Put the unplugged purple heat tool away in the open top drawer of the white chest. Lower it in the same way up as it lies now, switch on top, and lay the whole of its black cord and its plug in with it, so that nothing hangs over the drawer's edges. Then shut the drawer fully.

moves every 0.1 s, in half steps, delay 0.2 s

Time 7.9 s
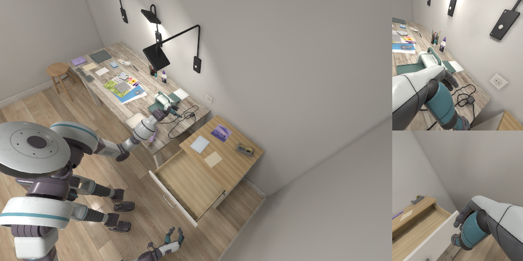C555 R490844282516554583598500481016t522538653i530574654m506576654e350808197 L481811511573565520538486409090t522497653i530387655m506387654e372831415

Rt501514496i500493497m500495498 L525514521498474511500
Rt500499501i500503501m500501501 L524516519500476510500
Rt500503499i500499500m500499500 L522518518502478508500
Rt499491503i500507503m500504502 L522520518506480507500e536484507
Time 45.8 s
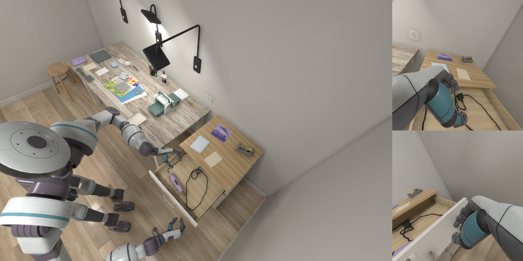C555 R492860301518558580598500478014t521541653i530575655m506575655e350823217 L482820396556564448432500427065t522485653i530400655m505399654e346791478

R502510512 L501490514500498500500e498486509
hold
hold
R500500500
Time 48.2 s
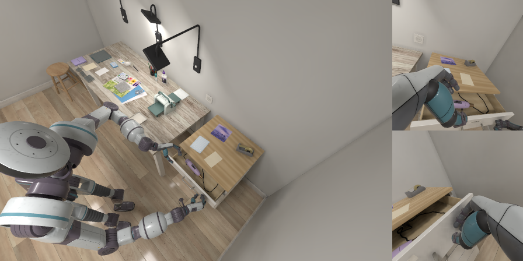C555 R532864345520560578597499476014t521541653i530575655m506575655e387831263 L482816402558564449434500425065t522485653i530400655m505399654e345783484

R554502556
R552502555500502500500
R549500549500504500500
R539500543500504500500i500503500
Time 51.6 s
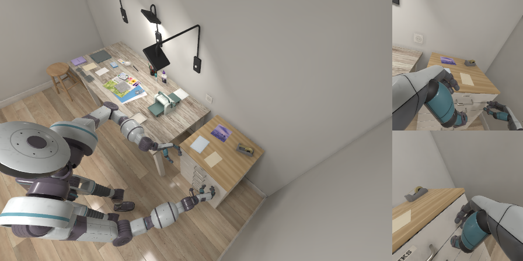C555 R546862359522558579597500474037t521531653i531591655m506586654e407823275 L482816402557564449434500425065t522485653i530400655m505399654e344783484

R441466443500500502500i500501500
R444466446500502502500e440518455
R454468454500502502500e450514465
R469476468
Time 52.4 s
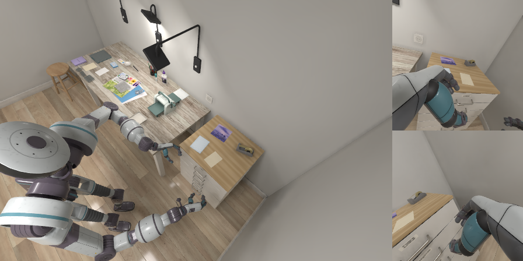C555 R527851340522558578596500473050t521523653i530593655m506593655e385830255 L482816402557564449434500425065t522485653i530400655m505399654e344783484

hold
hold
hold
hold
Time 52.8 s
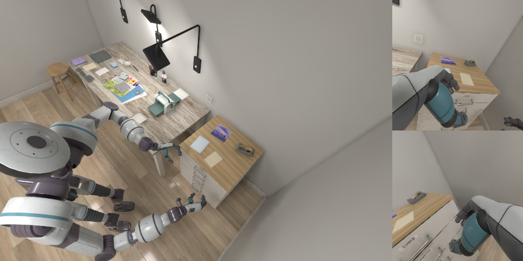C555 R527851340522558578596500473050t521523653i530593655m506593655e385830255 L482816402557564449434500425065t522485653i530400655m505399654e345783484

hold
hold
hold
hold
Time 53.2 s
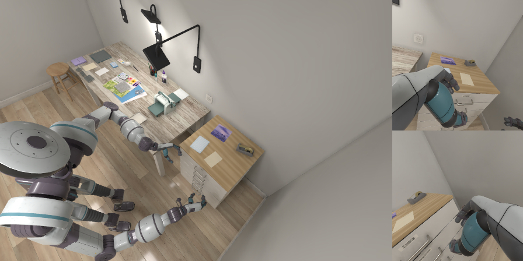C555 R527851340522558578596500473050t521523653i530593655m506593655e386830255 L482816402557564449434500425065t522485653i530400655m505399654e345783484

done
